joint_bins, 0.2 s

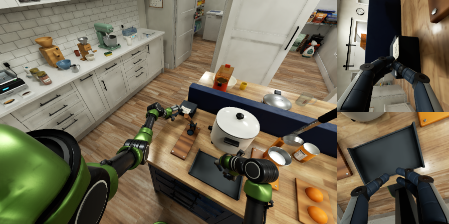R joints -12 0 132 31 -98 130, 456 -94 1055, 18 -2 -98, -31 -95 -3, 14, tips 0 -16 145, 12 15 147, -12 15 147. L joints 16 36 50 35 -63 -61, 818 266 997, 80 -57 -17, -14 10 -99, 0, tips 0 6 144, 12 -4 147, -12 -6 146. Torso joints 709. Base. Head 25 45. Camera 110 36 1717, 64 30 -71, 42 -91 0

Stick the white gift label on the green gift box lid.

128 128 129 128 128 128 28 128 128 128 128 128 128 128 128 128 124 130 139 110 112 144 0 128 128 128 128 128 128 128 128 128 128 128 128 128 128 128
